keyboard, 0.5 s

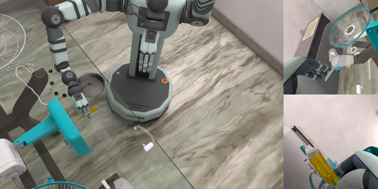R -132 1074 501, 33 75 -57, 33 -66 -68, 0, tips 13 34 103, 14 42 103, 5 38 52, -9 36 47. L 82 710 568, 0 100 0, 13 0 99, 81, tips 13 10 103, 18 -89 104, 3 -89 105, -11 -90 102. Camera 1133, 9 86 51, 99 -11 0

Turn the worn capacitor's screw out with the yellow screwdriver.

R> d1 thumb 2 2 -1 index 1 -3 -2
